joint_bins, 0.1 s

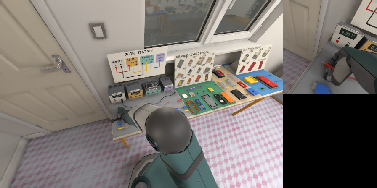R joints -85 38 113 -11 33, 83 578 -4, -32 16 -94, 52 85 -3, 2, tips 17 33 107, 18 58 108, 6 43 74. Torso joints 473. Base. Head 46 52. Camera -8 227 696, 43 44 -79, 72 -70 0

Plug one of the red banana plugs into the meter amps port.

128 128 128 128 128 0 128 130 126 128 126 127 128 128 126 128 128 128 128 128 128
